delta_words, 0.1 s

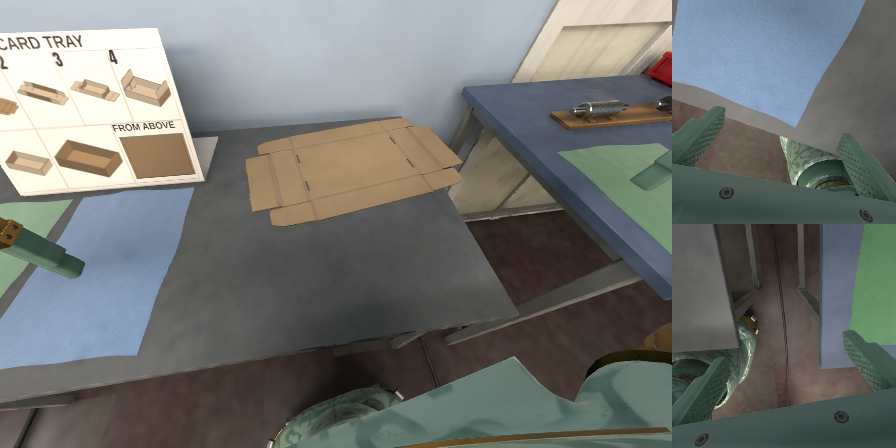R 414 175 207, 0 100 0, 96 0 29, 110. L -365 238 93, 0 100 0, 96 0 29, 110. Base. Head -17 54. Camera 398, 0 81 58, 100 0 0

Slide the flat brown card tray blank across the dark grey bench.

R right 0 tipaway 0 L right 1 tipaway 0 B492461457
